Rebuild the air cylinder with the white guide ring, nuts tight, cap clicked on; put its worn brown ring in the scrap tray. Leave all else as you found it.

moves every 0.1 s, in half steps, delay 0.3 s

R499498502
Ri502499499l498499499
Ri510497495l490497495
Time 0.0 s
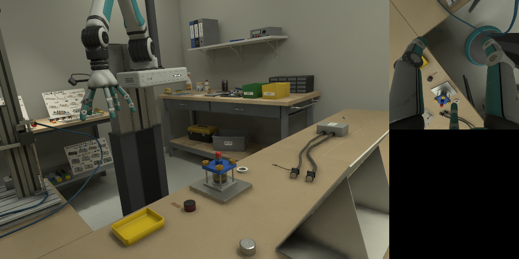C514 R419536477500600500568500573158t500410647i585472647m553573647r447573647l415472647e429399545

Ri519494489l481494489
Ri518494489l482494489
Ri516495489l484495489
Ri512496491l488496491
hold
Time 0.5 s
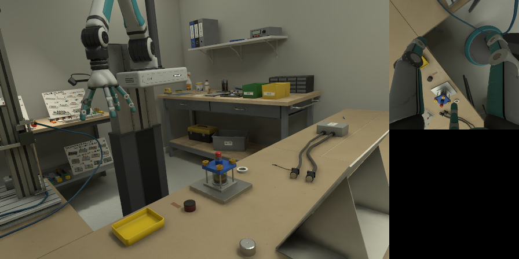C514 R419536477500600500568500573158t500410647i598468640m553573647r447573647l402468640e429399545

hold
R504500501
R523498502500508500500t500504500m498497500r502497500
R545498500500516500500t500507500m496494500r504494500
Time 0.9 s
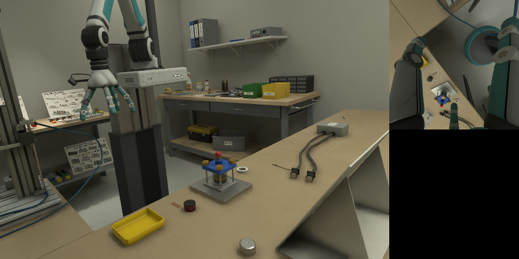C514 R419536477500600500568500573158t500410647i612464630m553573647r447573647l388464630e429399545

R567496497500524500500t500510500m494492500r506492500
R582496498500530500500t500510500m494492500r506492500
R590496499500532500500t500509500m494492500r506492500
R591496497498530499500t500507500m494492500r506492500
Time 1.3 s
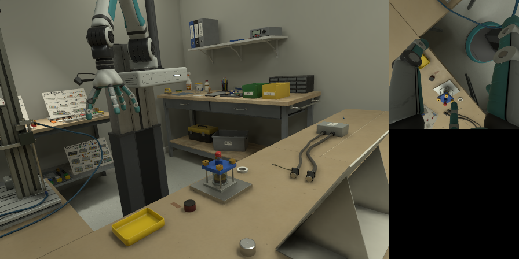C514 R425536476500600500574500567152t500416647i613463629m550568647r451568647l387463629e431399545

R589496497499530497500t500505500m494491500r506491500
R588496498501532498500t500505500m494491500r506491500
R588496498501532498500t500506500m494491500r506491500
R589498497500532500500t500507500m493491500r507491500
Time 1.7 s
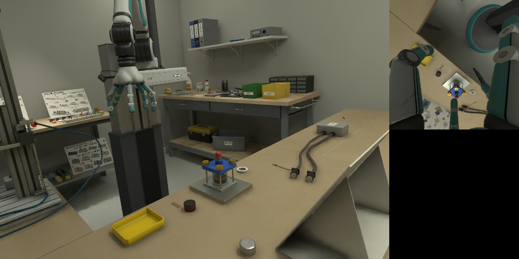C514 R445536476499600500588501548128t500427647i613463629m542558647r458558647l387463629e438399545

R587496496498532499500t500508500m493491500r507491500
R586496498499532497500t500508500m493491500r507491500
R586496498501532498500t500508500m493491500r507491500
R588496498501532498500t500508500m493491500r507491500
